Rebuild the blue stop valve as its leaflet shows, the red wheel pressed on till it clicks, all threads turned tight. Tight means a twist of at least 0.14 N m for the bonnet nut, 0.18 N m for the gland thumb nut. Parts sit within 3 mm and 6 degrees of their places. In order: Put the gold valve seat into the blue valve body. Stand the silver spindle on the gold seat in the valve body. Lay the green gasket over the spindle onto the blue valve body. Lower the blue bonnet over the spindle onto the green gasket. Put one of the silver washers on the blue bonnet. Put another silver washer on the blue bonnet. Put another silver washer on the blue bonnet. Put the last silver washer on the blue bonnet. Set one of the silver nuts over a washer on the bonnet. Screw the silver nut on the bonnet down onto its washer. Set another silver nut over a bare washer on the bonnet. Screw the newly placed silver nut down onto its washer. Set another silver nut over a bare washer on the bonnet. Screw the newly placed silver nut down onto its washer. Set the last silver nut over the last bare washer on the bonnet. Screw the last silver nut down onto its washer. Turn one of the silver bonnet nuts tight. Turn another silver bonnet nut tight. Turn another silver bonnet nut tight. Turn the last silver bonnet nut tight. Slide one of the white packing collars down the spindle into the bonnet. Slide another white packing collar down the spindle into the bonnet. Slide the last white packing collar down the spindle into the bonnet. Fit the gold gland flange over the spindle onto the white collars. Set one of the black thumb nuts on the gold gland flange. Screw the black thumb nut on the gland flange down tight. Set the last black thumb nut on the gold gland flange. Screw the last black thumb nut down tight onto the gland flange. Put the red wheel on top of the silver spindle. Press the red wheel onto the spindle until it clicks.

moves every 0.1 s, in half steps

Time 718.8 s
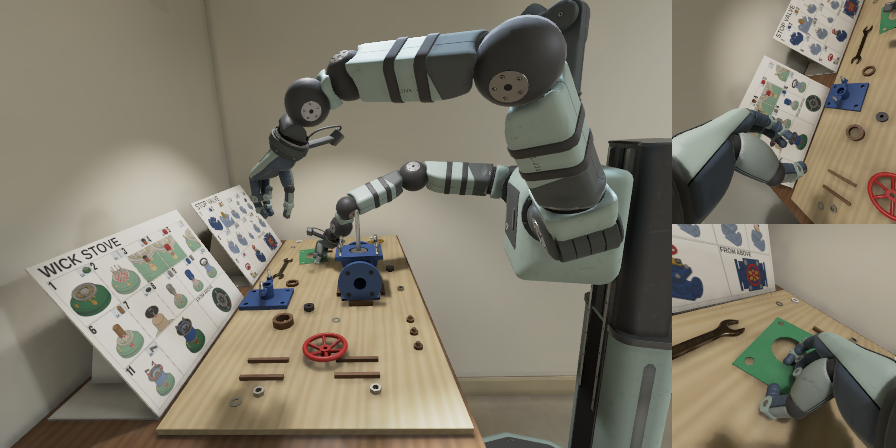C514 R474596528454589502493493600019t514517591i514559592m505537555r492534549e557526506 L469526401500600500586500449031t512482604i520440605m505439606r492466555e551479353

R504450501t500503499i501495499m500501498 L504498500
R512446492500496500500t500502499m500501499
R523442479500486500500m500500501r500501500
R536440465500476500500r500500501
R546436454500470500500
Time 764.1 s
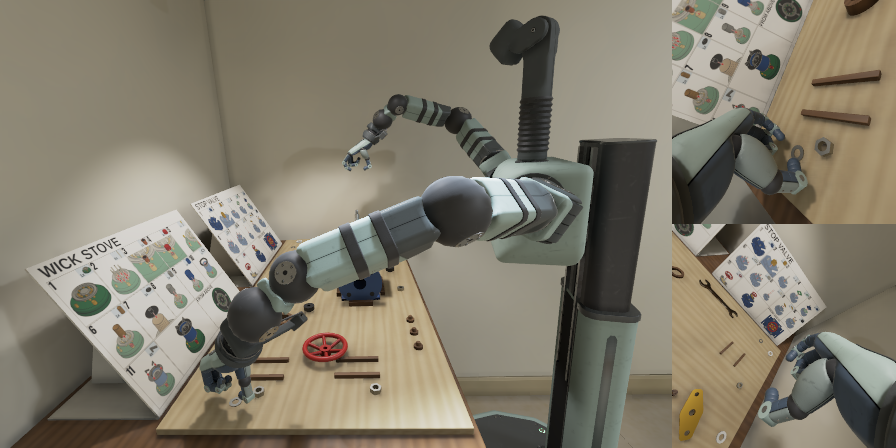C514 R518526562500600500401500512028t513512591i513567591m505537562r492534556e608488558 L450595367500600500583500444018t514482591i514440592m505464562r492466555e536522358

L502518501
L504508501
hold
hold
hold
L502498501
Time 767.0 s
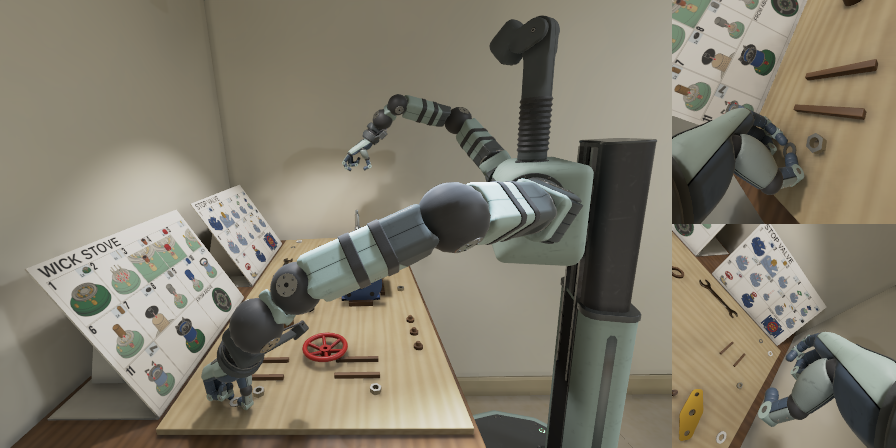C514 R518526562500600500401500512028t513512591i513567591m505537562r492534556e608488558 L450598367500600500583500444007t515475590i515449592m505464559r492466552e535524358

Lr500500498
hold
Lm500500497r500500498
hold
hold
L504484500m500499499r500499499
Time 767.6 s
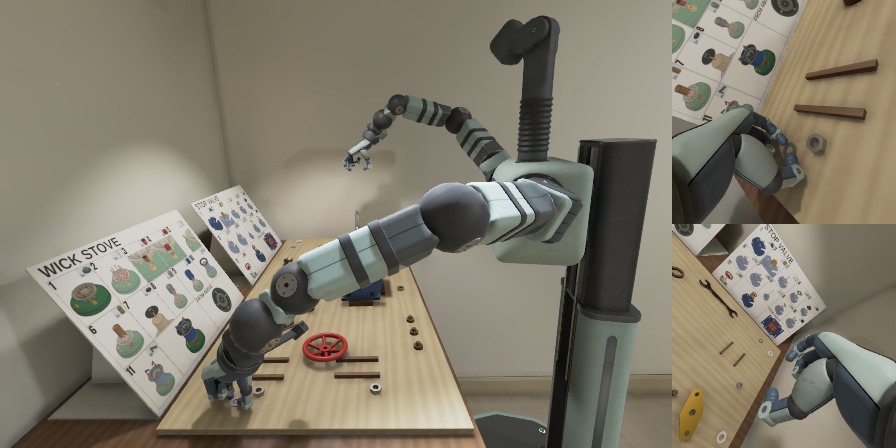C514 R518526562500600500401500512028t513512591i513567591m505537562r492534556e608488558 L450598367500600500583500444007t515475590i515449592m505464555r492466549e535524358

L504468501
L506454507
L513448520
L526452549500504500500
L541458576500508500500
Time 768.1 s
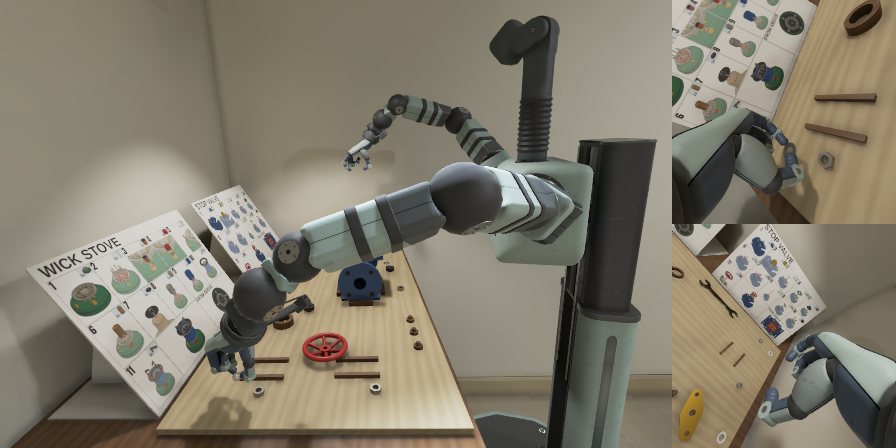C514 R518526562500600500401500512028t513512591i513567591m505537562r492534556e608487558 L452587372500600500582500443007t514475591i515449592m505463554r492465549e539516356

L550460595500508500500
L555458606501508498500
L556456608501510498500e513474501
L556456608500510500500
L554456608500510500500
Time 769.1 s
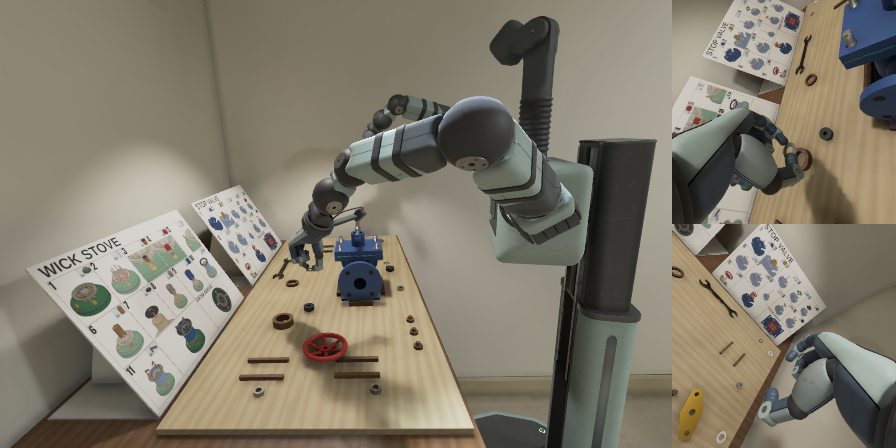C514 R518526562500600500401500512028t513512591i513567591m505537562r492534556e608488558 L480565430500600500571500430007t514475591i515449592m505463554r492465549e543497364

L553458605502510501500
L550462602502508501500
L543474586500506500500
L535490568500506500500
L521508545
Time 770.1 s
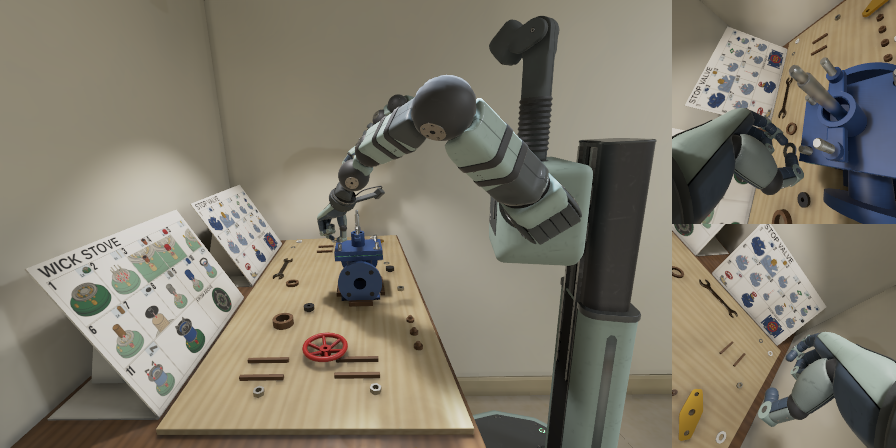C514 R518526563500600500401500512028t513512591i513567591m505537562r492534556e608487558 L494560459500600500566500425007t514475591i515449592m505463554r492465549e540488381

hold
L501500498
L499500497
L500502496
hold
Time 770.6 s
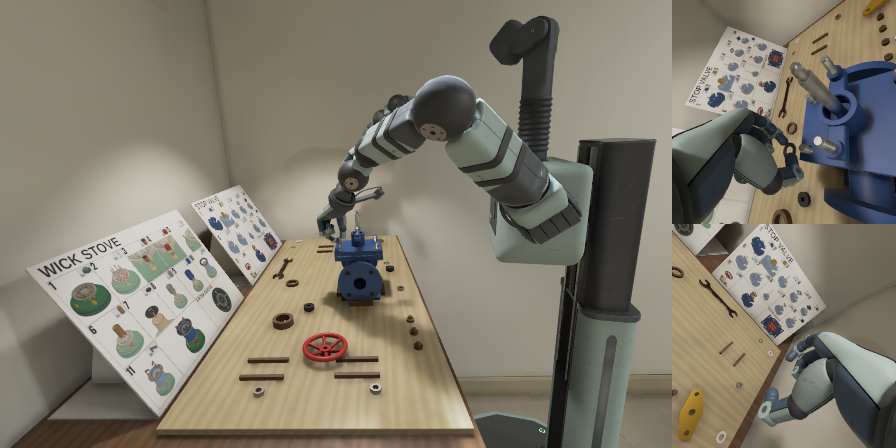C514 R518526563500600500401500512028t513512591i513567591m505537562r492534556e608487558 L494561459500600500566500425007t514475591i515449592m505463554r492465549e539489381

hold
L501498498
hold
L504498500
L511500504
L515500506
L513500505
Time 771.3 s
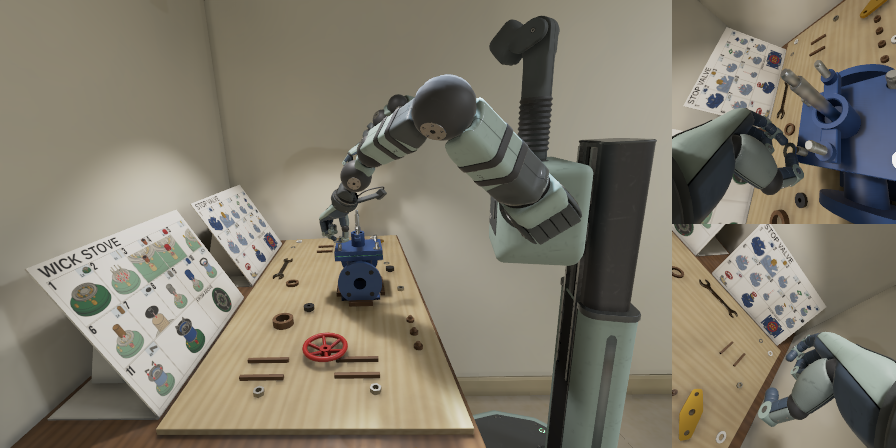C514 R518526563500600500401500512028t513512591i513567591m505537562r492534556e608487558 L495561460500600500566500425007t514475591i515449592m505463554r492465549e540488381

L509500504
L506504500
L503508499
L501510498
L501508498
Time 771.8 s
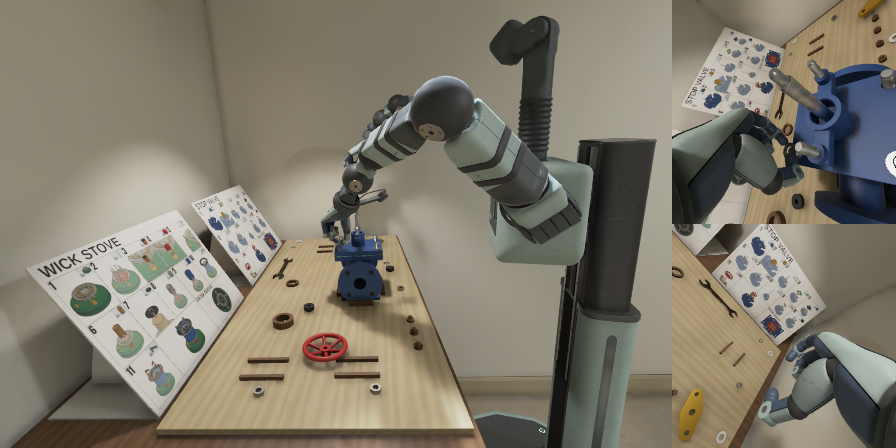C514 R518526563500600500401500512028t513512591i513567591m505537562r492534556e608487558 L496563460500600500566500425007t514475591i515449592m505463554r492465549e539489382

hold
hold
hold
L503502499t500498499i500503498
Lt500499500i500501500
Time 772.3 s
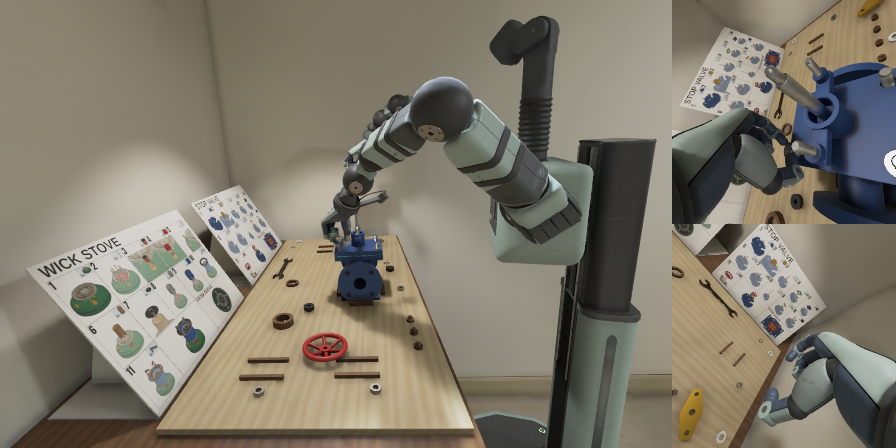C514 R518526563500600500401500512028t513512591i513567591m505537562r492534556e608487558 L496563460500600500566500425007t514475591i515449592m505463554r492465549e539489382

L501504498t500501500i500499500
hold
Lt500502500i500498500
Lt499504500i499494500m500501503r500501503
Lt499505500i499493500m500500505r500501505
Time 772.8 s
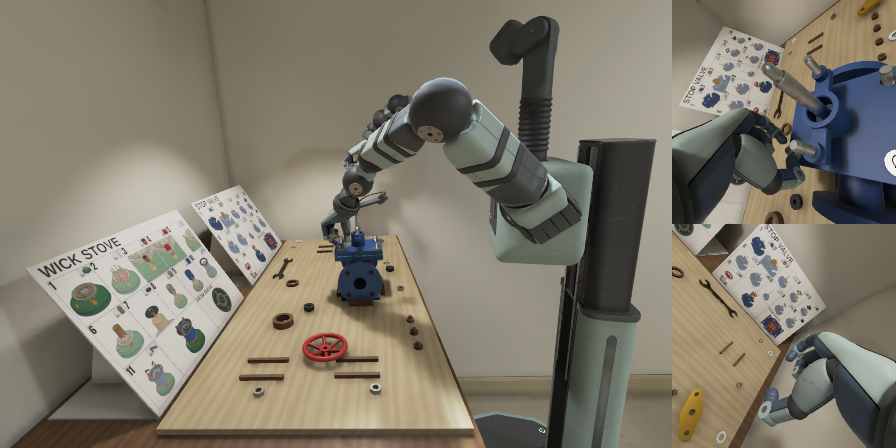C514 R518526563500600500401500512028t513512591i513567591m505537562r492534556e608487558 L496564460500600500566500425012t514479591i515445592m505463556r492466550e539489382

Lm500501506
Lt500501500m500500505r500500504
hold
Lm500500502
L503498499
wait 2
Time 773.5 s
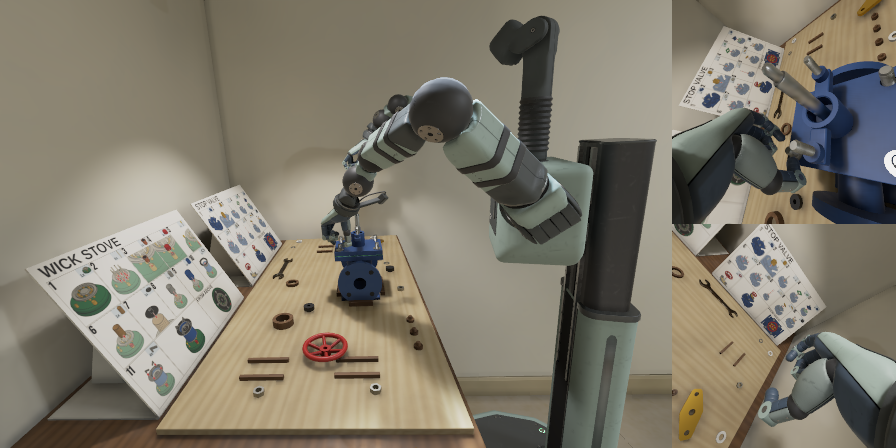C514 R518526563500600500401500512028t513512591i513567591m505537562r492534556e608487558 L496564460500600500566500425016t514481591i514441592m505464562r492466555e539489382

R504510489500494500500t500502500i500498500 L500484489
R510526476500486500500t500505499i500495500 L496468477
R516546459500474500500 L487458467500496500500
R521566446500464500500t500504500i500496500 L476452458500492500500
R525584432500456500500i500498500 L461442446500486500500e517498472
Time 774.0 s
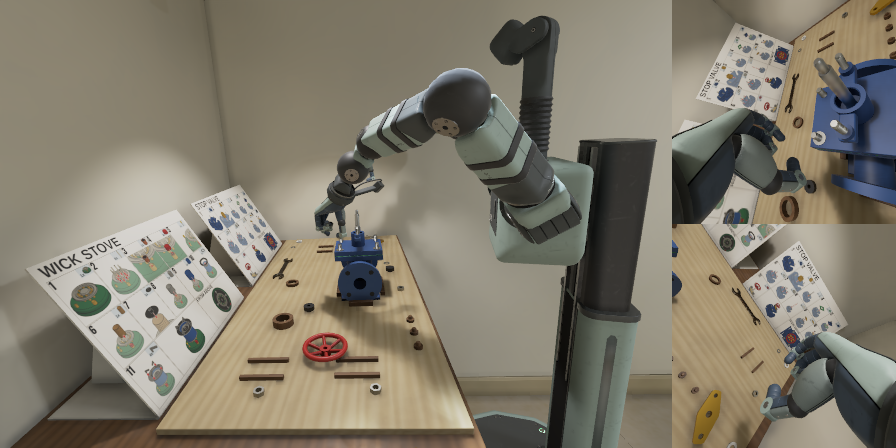C514 R521539553500600501401500489020t513517590i514562591m505537562r492534556e611492563 L492554452500600500569500428016t514481591i514441592m505464562r492466555e543487377

R528596423500450500500 L452432438500482500500
R528598419500448500500 L446426431500480500500
R528598419498448499500t500504499i501494498m500500499r500500499 L445426428500480500500
R529600421497448501500t501500500i500499500m500499500r500501500 L446428429500480500500
R529600421497448501500t501503499i501496499 L450432435499482502500
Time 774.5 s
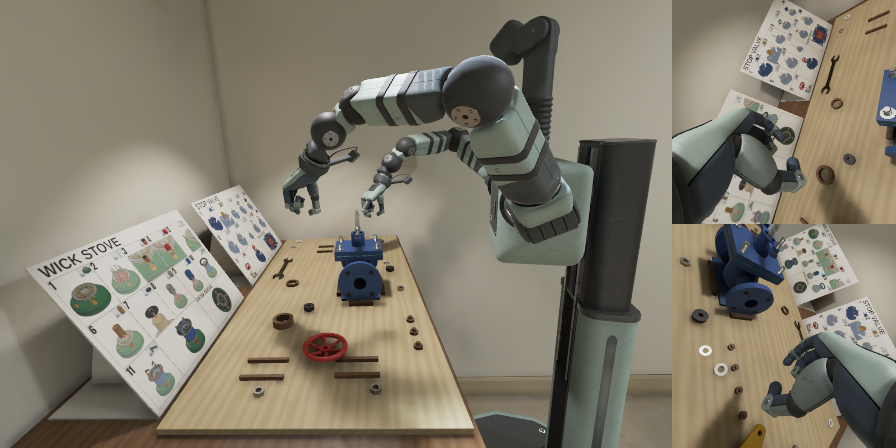C514 R528566531500600500418500443016t514519590i514558591m505536562r492534555e611504570 L477534433500600501581500442016t514481591i514441592m505464562r492466555e548484373

R529598421498448499500t500499500i499503501m500500501e459536505 L461442448499486502500
R528594425500450500500t500499500e451534500 L471456458500488500500
R521582435500460500500r500499500e452530496 L482472474500492500500
R517566453498472499500i500501500 L491486486
R512550470 L498494495
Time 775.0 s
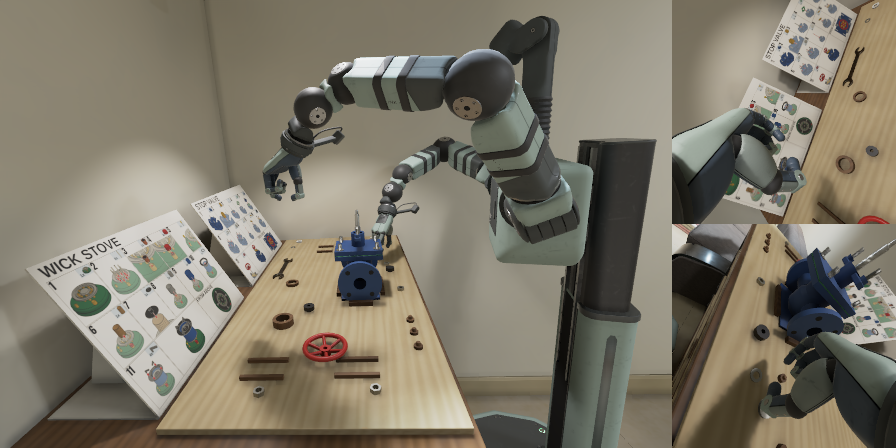C514 R534589514501600500444500417018t514518590i514561591m505537563r492534556e600512570 L470526425500600501585500448016t514481591i514441592m505464562r492466555e550482375

R509538484499496502500 L503496499
R505520493 L504498500
hold
hold
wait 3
R501498503
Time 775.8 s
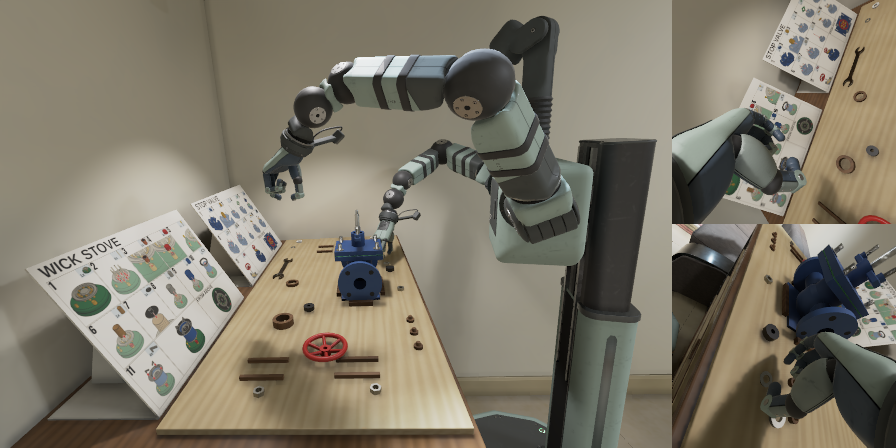C514 R534593513500600500444500417018t514518590i514561591m505537563r492533555e598514569 L470526425500600501585500448016t514481591i514441592m505464562r492466555e550482375

hold
hold
hold
R503516499
R501530498501500498500
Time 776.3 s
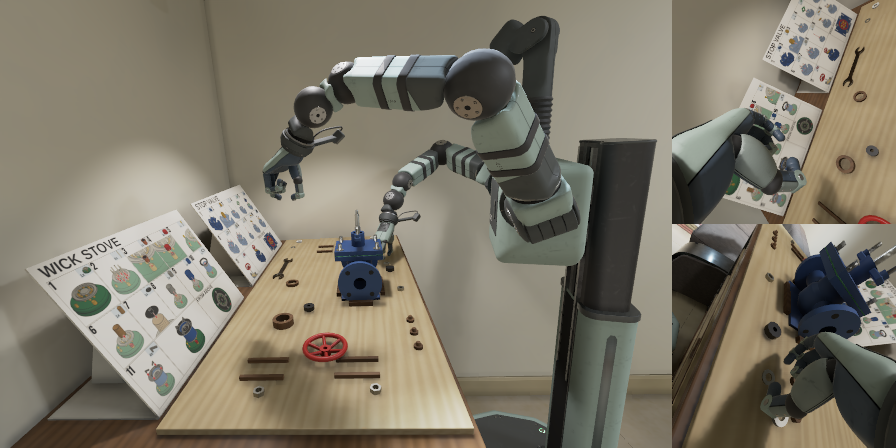C514 R534595513500600500444500417018t514518590i514561591m505537563r492533555e598515570 L471526425500600501585500448016t514481591i514441592m505464562r492466555e550482375

R501530498
R503522499
R503512499
hold
hold
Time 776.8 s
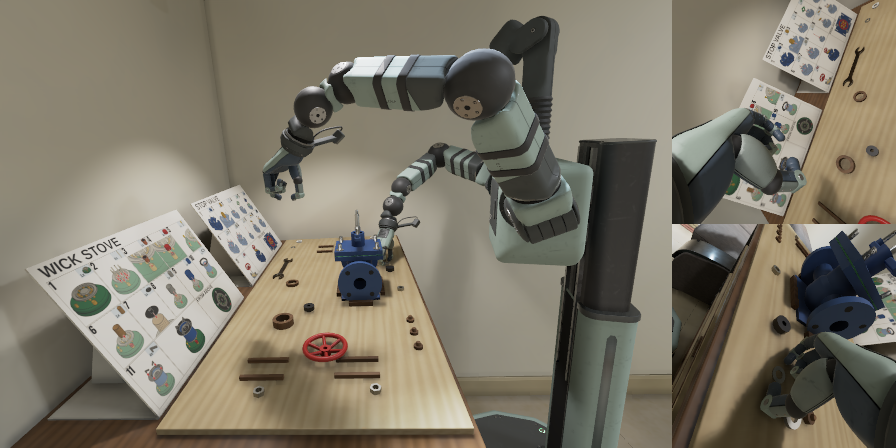C514 R534599513501600500444500417018t514518590i514560591m505537563r492533555e596517569 L470526425500600501585500448016t514481591i514441592m505464562r492466555e550482375

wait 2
Ri500501501
R502498501t500503500i500497501
Rt500505500i500496500
Ri500495500
Ri501495500
Ri501495500
Rt501501500i501495500
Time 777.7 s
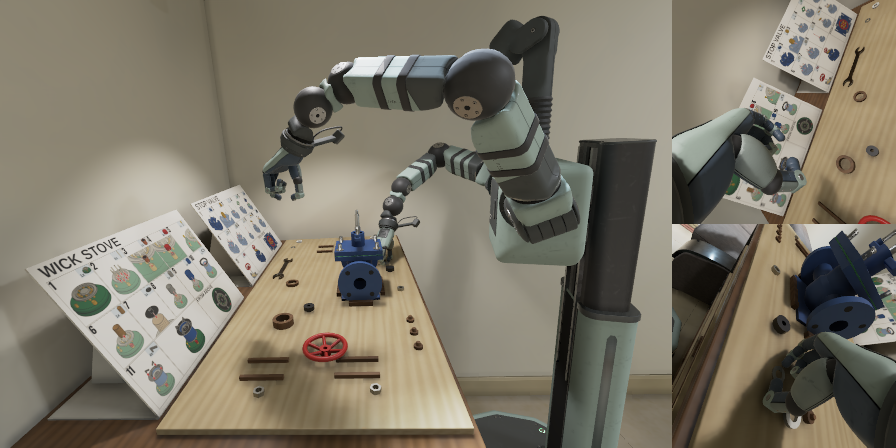C514 R534599513501600500444501417010t514523590i515554592m505537563r492533555e596517569 L470526425500600501585500448016t514481591i514441592m505464562r492466555e550482375

Rt500502500i500495500
Rt500503500i500495500
Rt500500499i500499500
Rt500503498i500497498m500500498r500501499
R502502501i501497497m500500497r500500497
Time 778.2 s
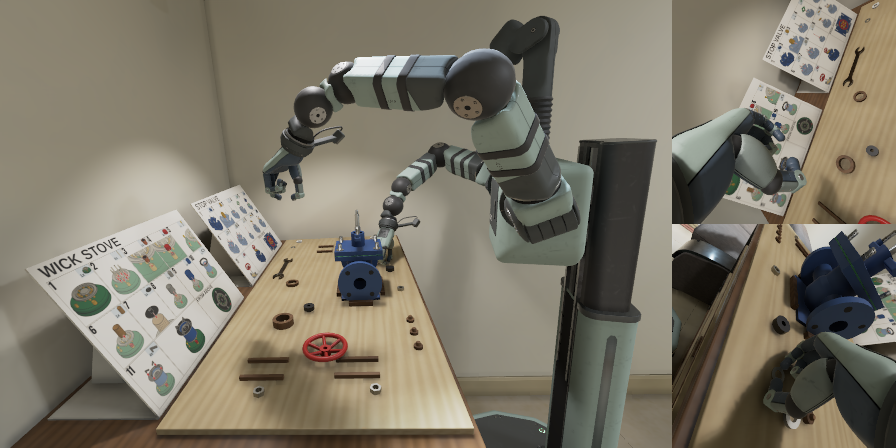C514 R534599513501600500444501417008t514523590i515551592m505537562r492534555e596517569 L471526425500600501585500448016t514481591i514441592m505464562r492466555e550482375

Rt501505499i501495498
Rm500500497r500500498
Rm500500497r500500498
Rt500504498r500500498
Rm500500497r500500498
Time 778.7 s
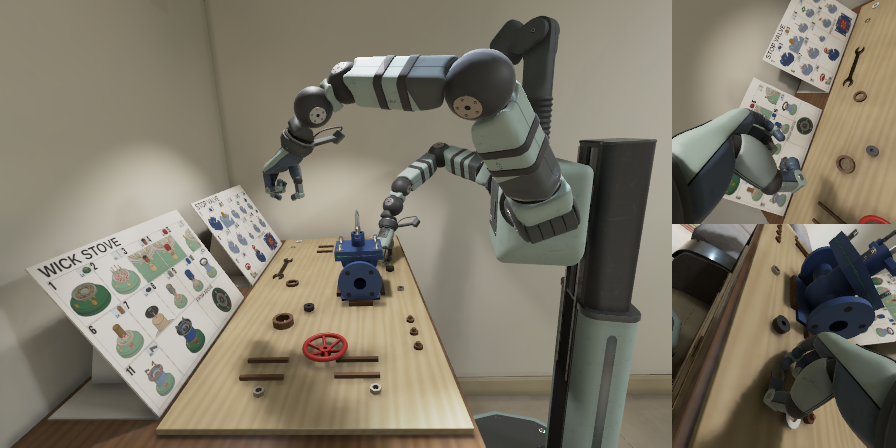C514 R534599513501600500444500417007t515524591i515551592m505537557r492534551e596517569 L471526425500600501585500448016t514481591i514441592m505464562r492466555e550482375

hold
Rm500500498r500501498
hold
R503492499
R503476499
R503458499m500501499r500501499
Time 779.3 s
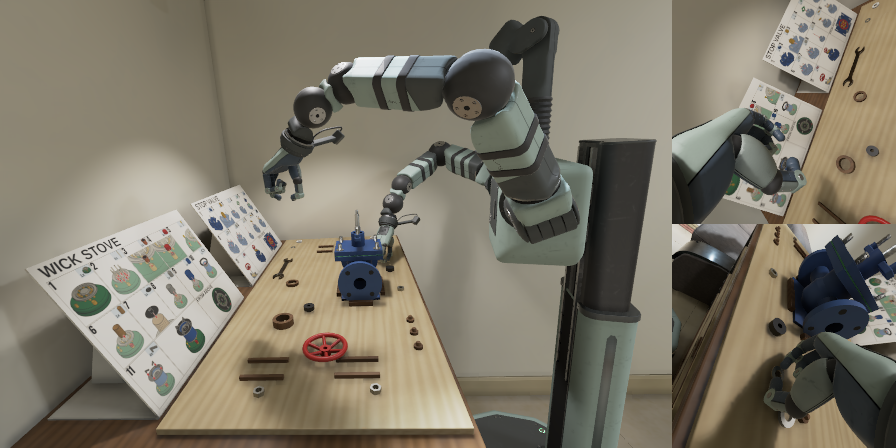C514 R534596513501600500444501417007t515524591i515552592m505537555r492535549e596516569 L470526426500600501585500448016t514481591i514441592m505464562r492466555e550482375

R503446499
R503430499
R502412501
R502402501
R503404499
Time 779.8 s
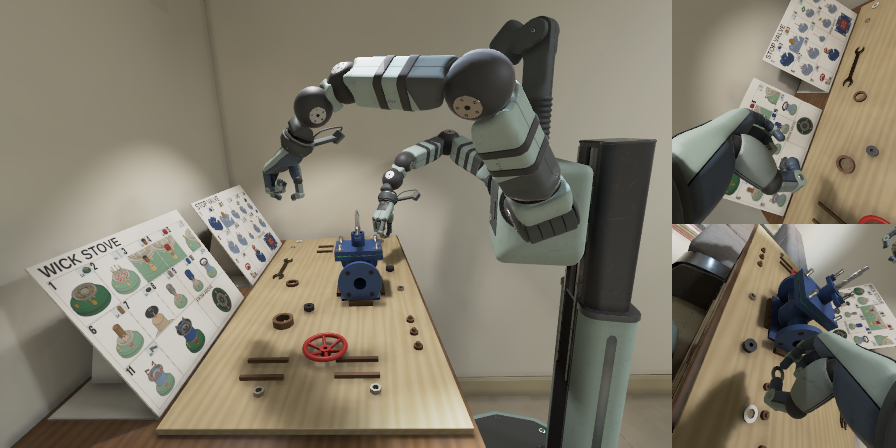C514 R534574513500600500444500417008t515524591i515552592m505538554r492536548e603506568 L471526425500600501585500448016t514481591i514441592m505464562r492466555e550482375

R503422499e514474493
R502448501
R500472500
hold
R503498499
hold
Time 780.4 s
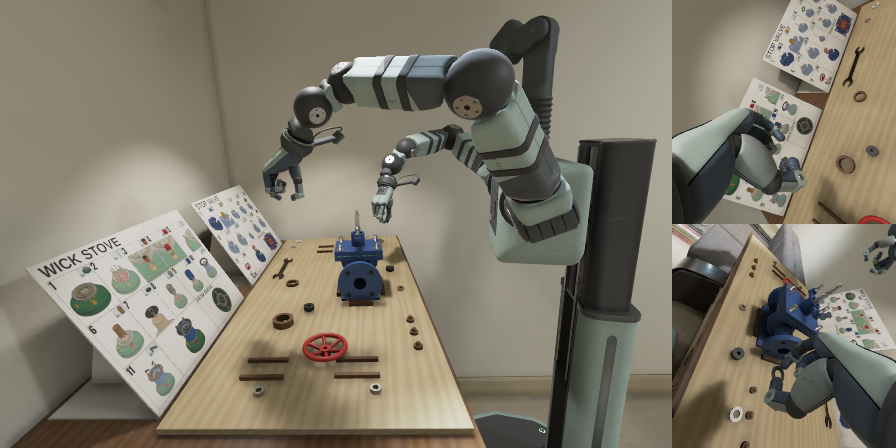C514 R534564513501600500444500417008t515524591i515552592m505538554r492536548e605501567 L470526425500600501585500448016t514481591i514441592m505464562r492466555e549482375

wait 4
R503500499
hold
hold
B500500501
B500496508
B500489520
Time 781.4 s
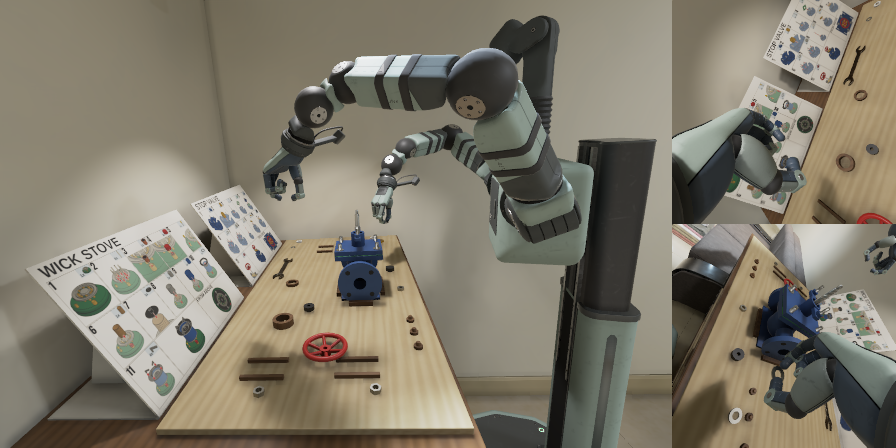C514 R533564512501600500446500416008t515524591i515552592m505538554r492536548e605501567 L471526423500600501586500449016t514481591i514441592m505464562r492466555e550482375

B501482535
B501476547
B502470558
B502466565
B503464570
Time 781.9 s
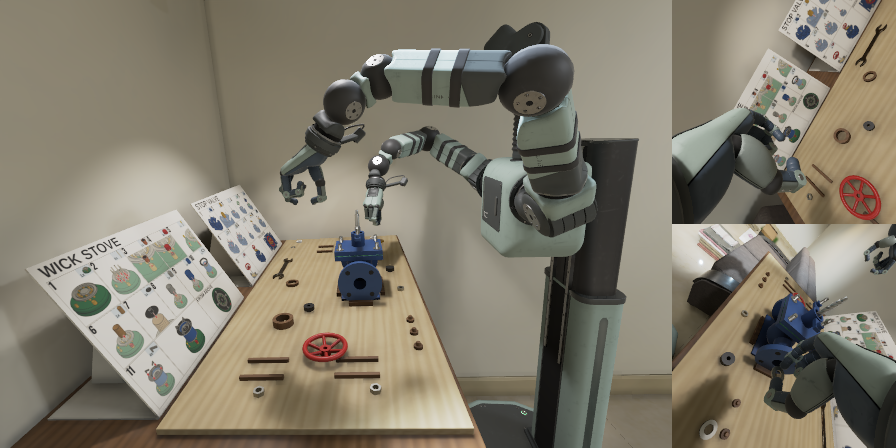C514 R526564507501600500464500407008t515524591i515552592m505538554r492536548e586501575 L483526407500600501595500468016t514481591i514441592m505464562r492466555e569482376

B503464572
B503464571
B502467566
B502471558
B501476548
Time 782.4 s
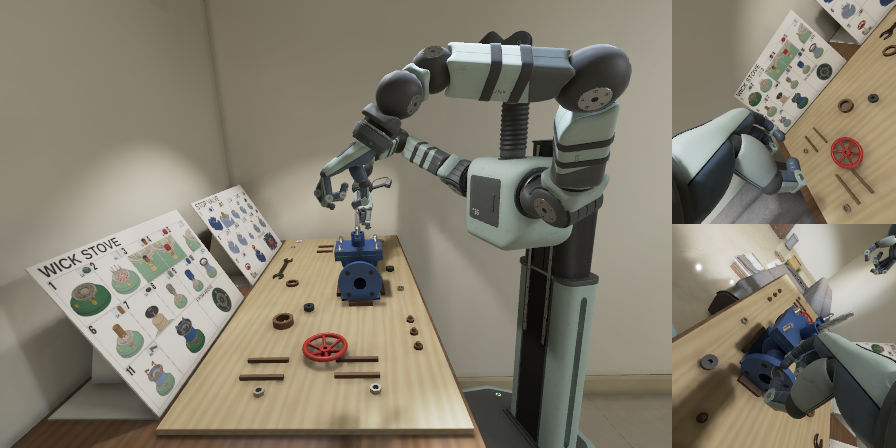C514 R518564498501600500488500401008t515524591i515552592m505538554r492536548e559501579 L501526392500600500600500492016t514481591i514441592m505464562r492466555e593482382

B501481536
B500489522
B500496509
hold
hold
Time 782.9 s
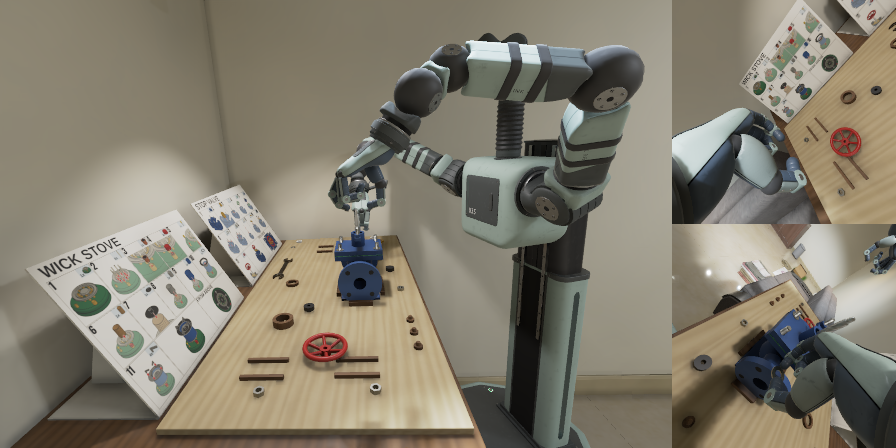C514 R516564496501600500494500400008t515524591i515552592m505538554r492536548e551501578 L506526388500600501600500498016t514481591i514441592m505464562r492466555e599482385

hold
hold
R502496501
R504478495500494500500
R509458484500486500500
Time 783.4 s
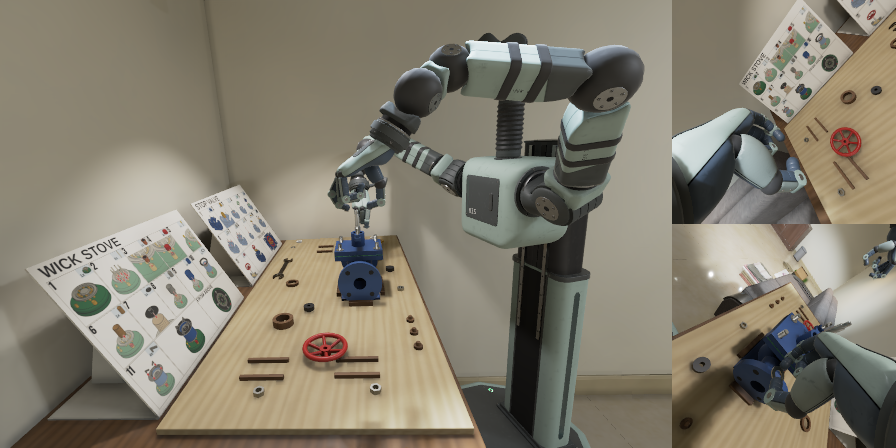C514 R517561495501600500497500400008t515524591i515552592m505538554r492536548e551500578 L506526388500600500600500498016t514481591i514441592m505464562r492466555e599482384

R514440460500472500500
R521432437500460500500
R523446425499452502500
R522472427499450502500
R514516454500460500500
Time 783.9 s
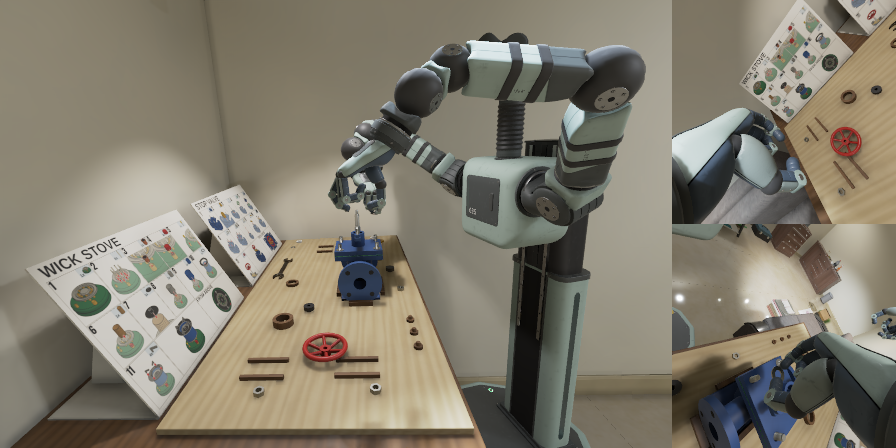C514 R521549478500600500536500407008t515524591i515552592m505538554r492536548e547492562 L506526388500600501600500498016t514481591i514441592m505464562r492466555e599482384

R504550478500474500500
R498552488
R496538488
R499520491
hold
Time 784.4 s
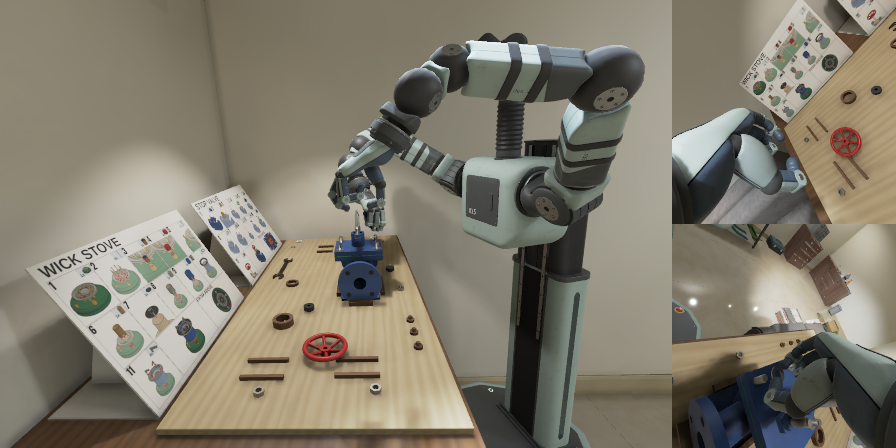C514 R521559474500600500543500410008t515524591i515552592m505538554r492536548e542495555 L506526388500600501600500498016t514481591i514441592m505464562r492466555e599482384

hold
hold
hold
hold
R503502508
R504506512t499503499i501494497
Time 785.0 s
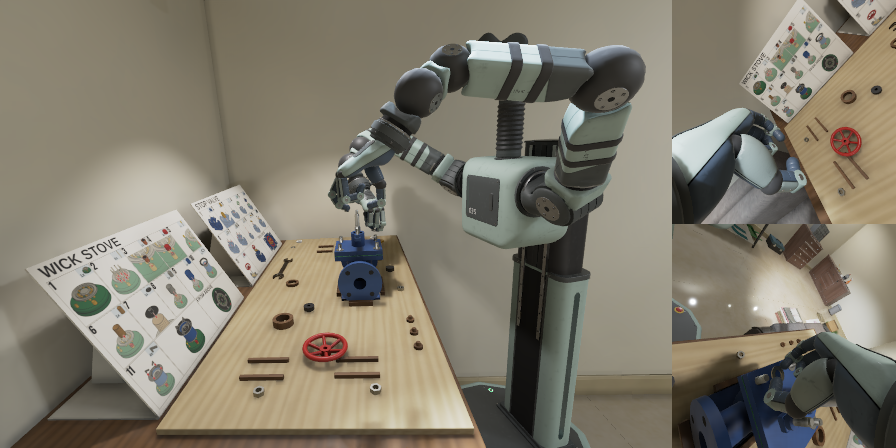C514 R521560475500600500543500410008t515524591i515552592m505538554r492536548e542495555 L506526388500600501600500498016t514481591i514441592m505464562r492466555e599482384

R504508512
R503508510500498500500
R502508505
R502508501
R502508501e491512501
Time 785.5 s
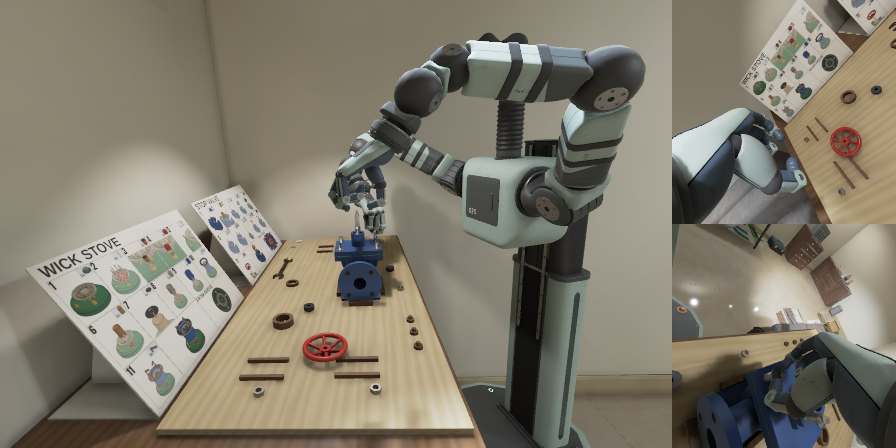C514 R521562476500600500544500410008t513524591i515551592m505538554r492536548e542496557 L506526388500600501600500498016t514481591i514441592m505464562r492466555e599482384

R502510501e491514501
Re496506500
hold
hold
hold
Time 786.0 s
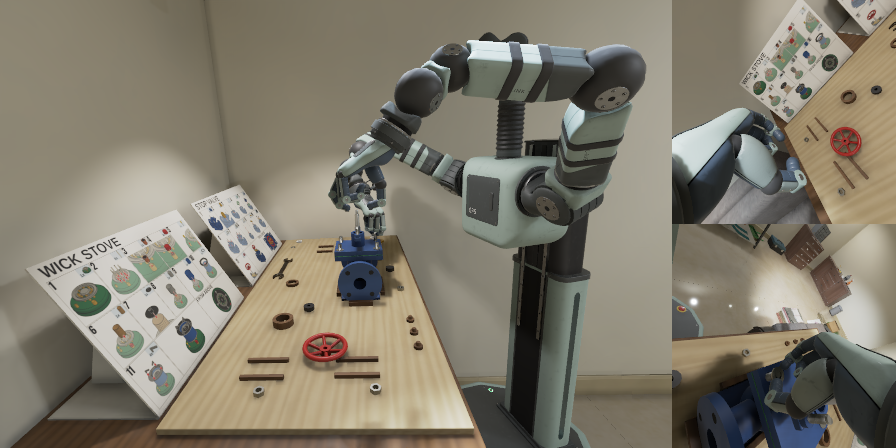C514 R521563476500600500544500410008t513524591i515551592m505538554r492536548e541497557 L506526388500600501600500498016t514481591i514441592m505464562r492466555e599482384

R503502503t500502499i500498499
R503504503t501500500i500499500
R501504503t500499500i500501500
R501502503
Rt500498500i500502500
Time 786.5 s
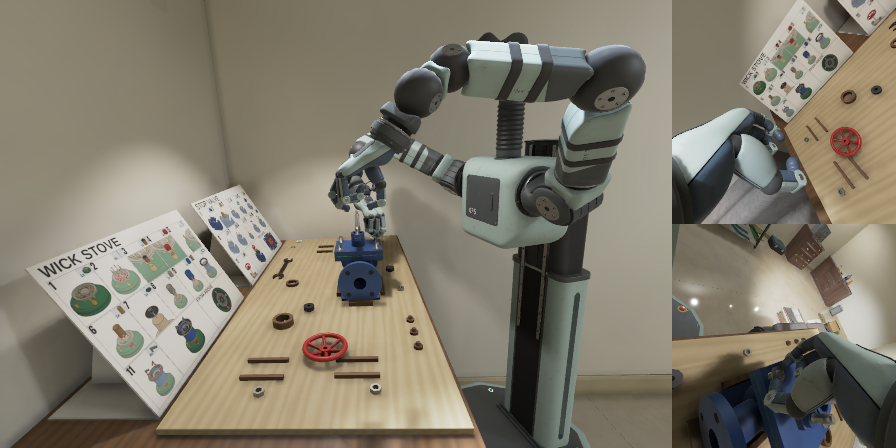C514 R521564476500600500544500410009t513523591i515552592m505538554r492536548e541497557 L506526388500600501600500498016t514481591i514441592m505464562r492466555e599482384

R502500501t500498500
Rt499495500i499507500m500499502r500499502
Rt500496500m500499504r500499504
Rt500499499m500499506r500499505
R503496503t501501499m500500505r500499505
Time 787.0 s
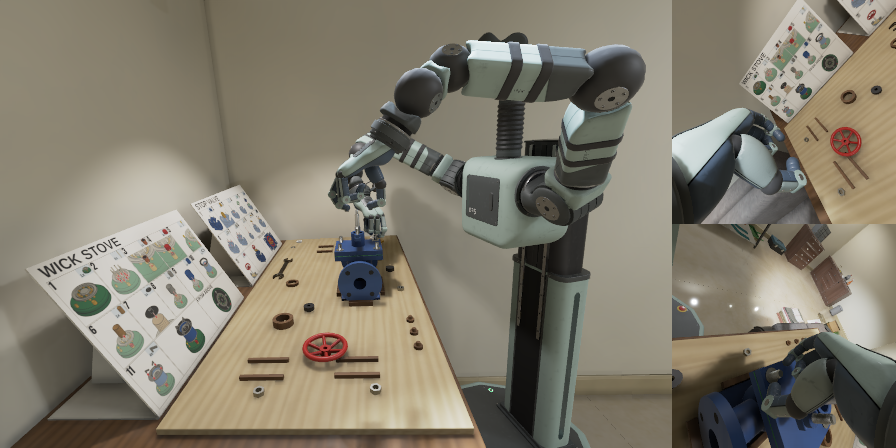C514 R521564476500600500544500410016t513519591i514559592m505536559r492534552e540497557 L506526388500600501600500498016t514481591i514441592m505464562r492466555e599482384

R506482513t501500499i500502500m500500504
R506464522500502500500
R503444525500514500500r500500501
R494434526500526500500
R474458544500538500500
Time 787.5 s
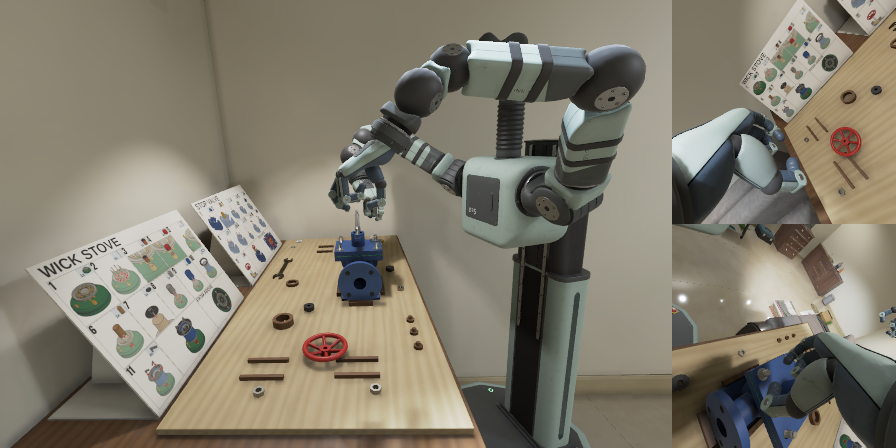C514 R520552482500600500531500405017t514518590i514560592m505536562r492534555e546493563 L506526388500600501600500498016t514481591i514441592m505464562r492466555e600482384

R451494564500548500500
R434520584500552500500
R428534594500554500500
R427540598499554502500e515540553
R425542597499552502500
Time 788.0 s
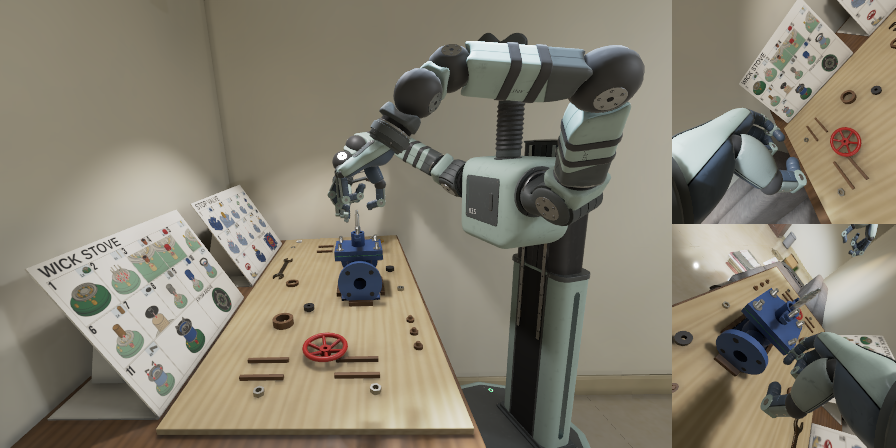C514 R501560506500600499481500402017t514518590i514560592m505536562r492534555e552500578 L506526388500600501600500498016t514481591i514441592m505464562r492466555e599482384

R424542599500552500500
R425542597500552500500
R425542597502552501500
R425542597502552501500
R425540597500552500500
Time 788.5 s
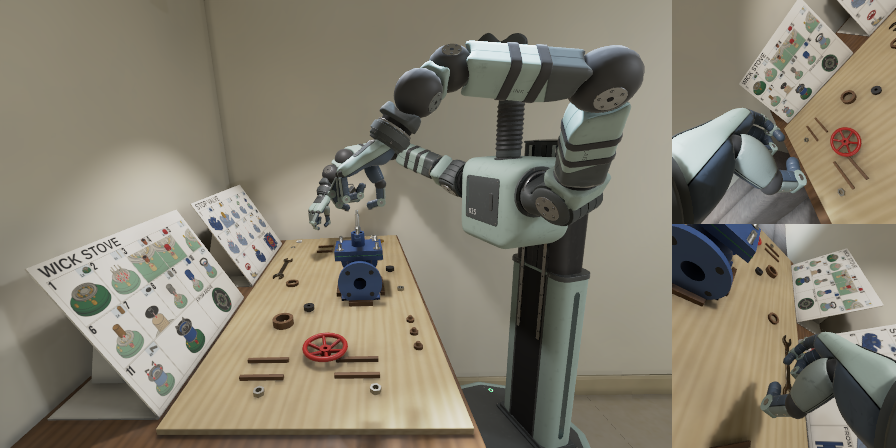C514 R480572533501600500437500423017t514518590i514560592m505536562r492534555e554508586 L506526388500600501600500498016t514481591i514441592m505464562r492466555e599482385

R425542597500552500500
R425542597502552501500
R424542595501552503500e473532487
R424542595499552502500
R427542592500550500500
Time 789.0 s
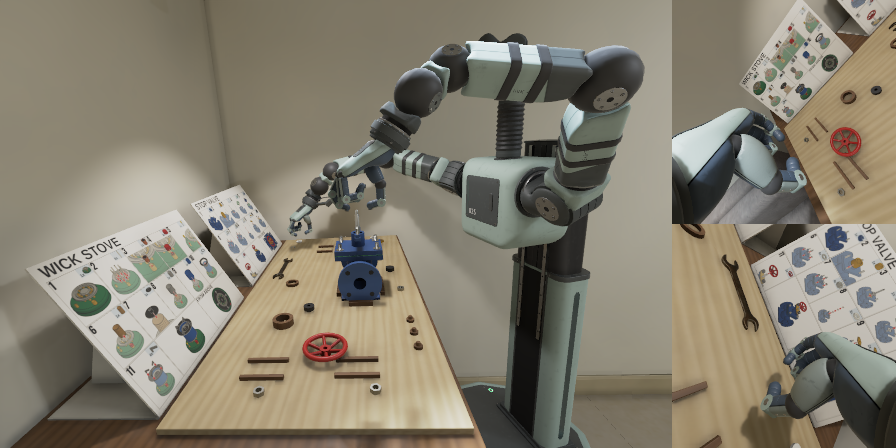C514 R459584560501600499407500462017t514518590i514560592m505536562r492534555e548516583 L506526388500600501600500498016t514481591i514441592m505464562r492466555e599482385

R439538577502540501500
R453536559501530503500
R468532537501516503500
R482528519
R493516506
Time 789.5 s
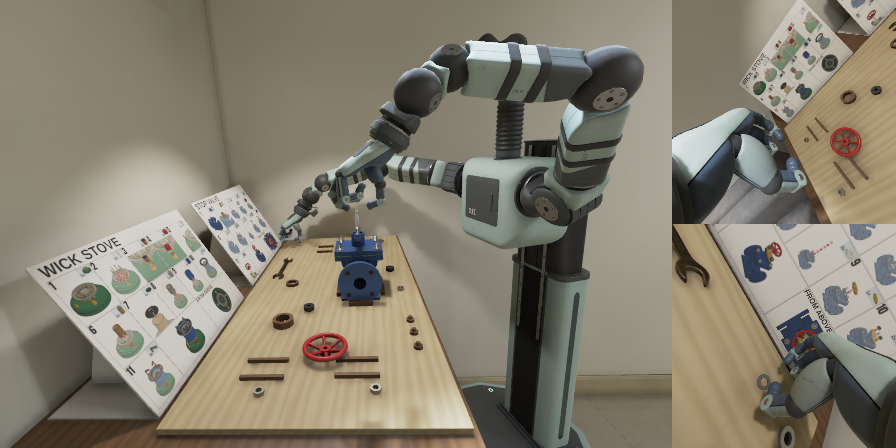C514 R448593573500600500402500480017t514518590i514560592m505536562r492534555e540524576 L506526388500600500600500498016t514481591i514441592m505464562r492466555e600482385

R500502500500500500500
R503496499
hold
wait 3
R503496497
hold
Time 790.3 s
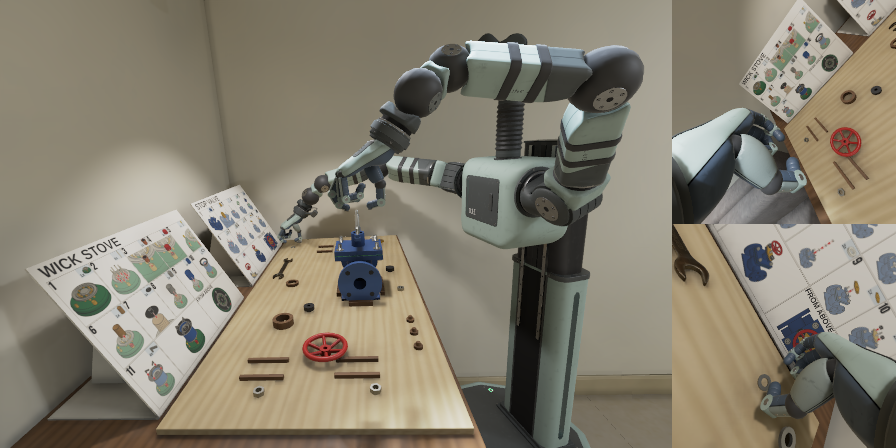C514 R448593573500600500402500480017t514518590i514560592m505536562r492534555e539524575 L506526388500600501600500498016t514481591i514441592m505464562r492466555e600482385

hold
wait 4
R511512500
R517524500499502502500
R514526501
R508520501
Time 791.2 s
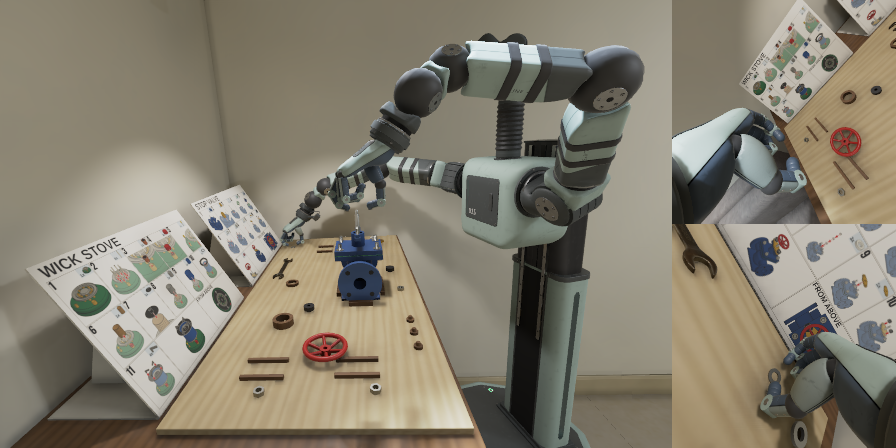C514 R450597573500600499402500481017t514518590i514560592m505536562r492534555e541525578 L506526388500600500600500498016t514481591i514441592m505464562r492466555e600482385

R503510499
hold
hold
hold
Rt500502500i500498500
Rt500505500i500495500
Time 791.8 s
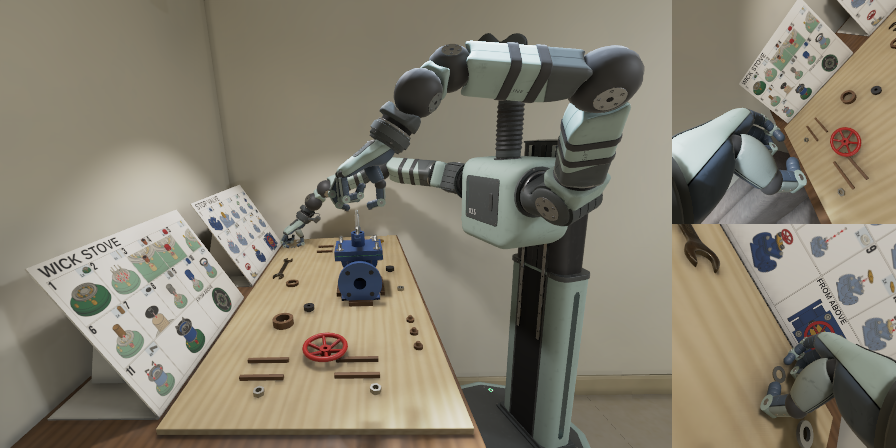C514 R450599573500600499402500481017t514519590i514560591m505536562r492534555e541526578 L506526388500600501600500498016t514481591i514441592m505464562r492466555e599482385

hold
Ri500495500
Rt500502500i500495500
Ri500495500
Rt501502500i501495500
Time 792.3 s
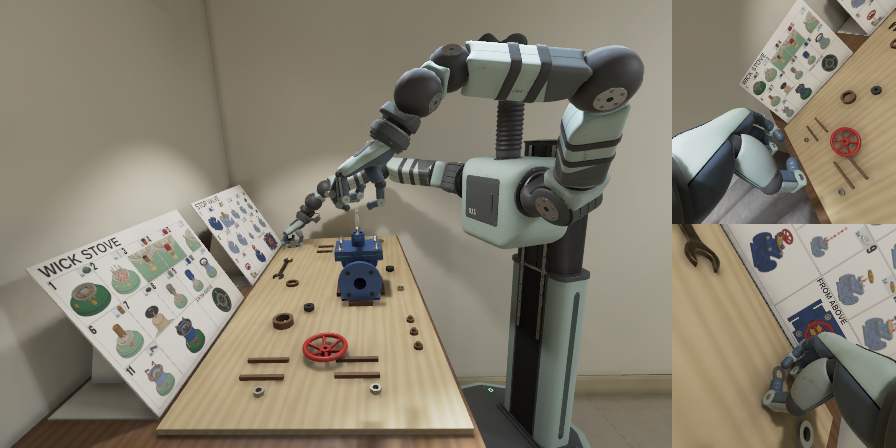C514 R450599573500600499402500481008t514524590i515552592m505536562r492534555e541526578 L506526388500600500600500498016t514481591i514441592m505464562r492466555e599482385

Rt501503500i501495500
Rt500501499i500498499
R504500500t500503498i500497497m500500498r500500498
Rm500500497
R503500499t500505498i501495498r500500497
